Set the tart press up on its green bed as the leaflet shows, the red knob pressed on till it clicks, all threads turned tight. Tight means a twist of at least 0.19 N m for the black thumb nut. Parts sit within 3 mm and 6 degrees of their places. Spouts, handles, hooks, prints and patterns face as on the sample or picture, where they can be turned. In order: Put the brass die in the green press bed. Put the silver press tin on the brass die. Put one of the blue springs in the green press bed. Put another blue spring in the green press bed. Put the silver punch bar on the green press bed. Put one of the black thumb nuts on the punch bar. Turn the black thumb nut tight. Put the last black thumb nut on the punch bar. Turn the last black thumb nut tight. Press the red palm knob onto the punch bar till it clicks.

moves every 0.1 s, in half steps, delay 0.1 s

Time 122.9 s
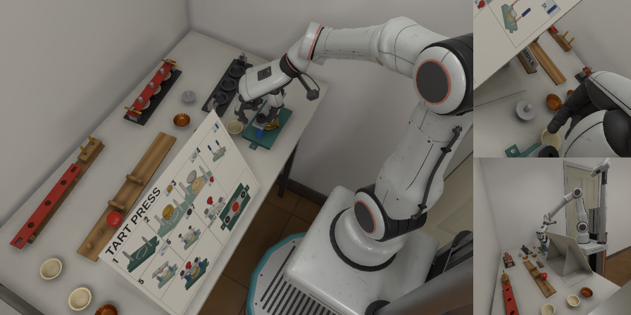C558 R523716414501600500400501499028t519531677i521599678m509562605r486557594l469555584e585595341

R552498489t501502500
R548500531
R531502562
R505502576
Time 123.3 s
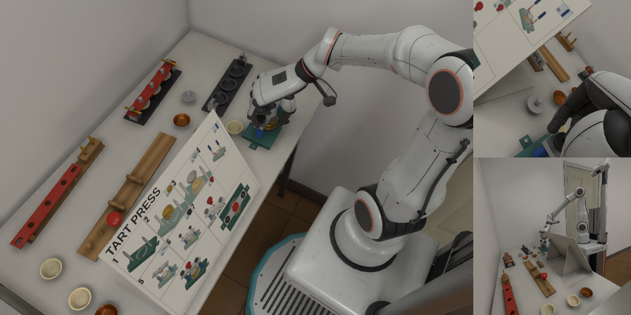C558 R532716413500600501400500499024t522534677i521599678m509562605r486557594l469555584e588595335

R484500582
R466502551i500488498
R451500512i500496499
R456498468i500499500
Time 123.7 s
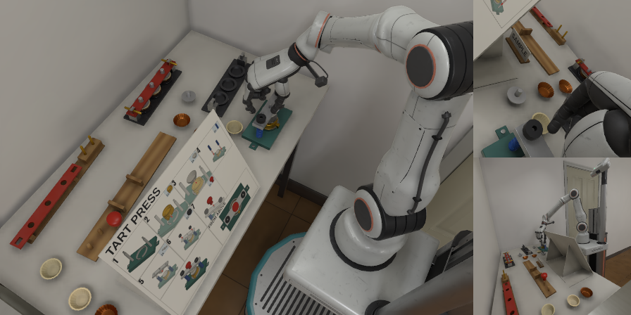C558 R527716427500600499400500499024t522534677i521598678m509562605r486557594l469555584e584597349

R469496439i500501501
R495498424
R518500424
R537498449t504508499
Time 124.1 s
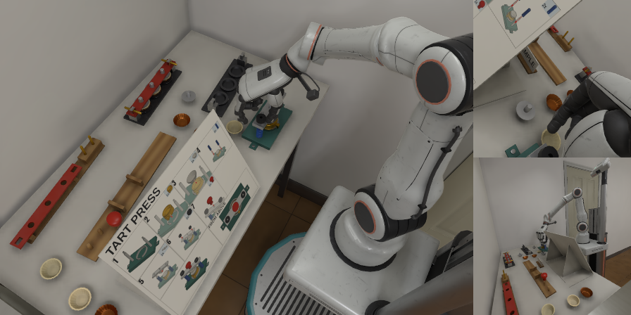C558 R523716414501600500400501499028t520531677i522599679m509562605r486557594l469555584e585595341

R550498487t501502500
R547500532
R533502563
R506500578
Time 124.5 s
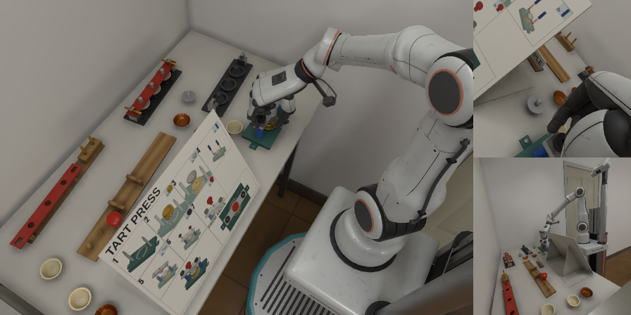C558 R532716414499600501400499499025t522535677i522600679m509562605r486557594l469555584e588595335

R486500581i498495499
R467502552i499488498
R451500512i500496499
R453498468i500499500
